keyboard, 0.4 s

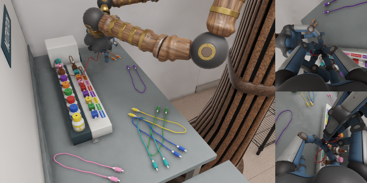R -172 522 960, 0 64 -77, -100 1 0, 0, tips 0 -7 161, 119 0 176, 0 6 161, -126 0 173. L -172 487 941, -7 75 66, 76 47 -45, 2, tips 0 7 180, 16 0 176, 1 -14 178, -10 -3 183. Base. Camera 1562, 0 63 78, 100 -1 0

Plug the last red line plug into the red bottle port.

L> a1 r1 x2
